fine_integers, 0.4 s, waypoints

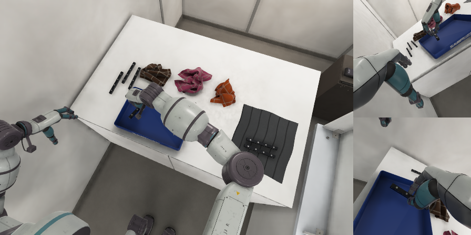R 683 320 908, 1 1 -100, 19 98 1, 9, tips 22 41 154, 30 70 154, 5 70 155. L 407 546 986, 0 0 -100, -100 0 0, 119, tips 21 13 152, 30 -130 154, 6 -130 154. Base. Camera 404 -83 1847, 30 20 -93, 45 -89 -4
68309,31953,90781,3000,31198,162,892,2154,4078,15363,3033,7038,15444,521,6983,15472,40678,54563,98635,22207,-22213,52,11900,2139,1350,15194,2989,-12959,15360,575,-13011,15448,0,0,0

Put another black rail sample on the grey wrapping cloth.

70594,17293,90600,7670,30475,69,0,2418,6718,14417,2951,5570,14851,648,6139,15082,40691,54517,98668,22210,-22212,12,11900,2139,1350,15194,2989,-12959,15360,575,-13011,15448,-8,-27,0
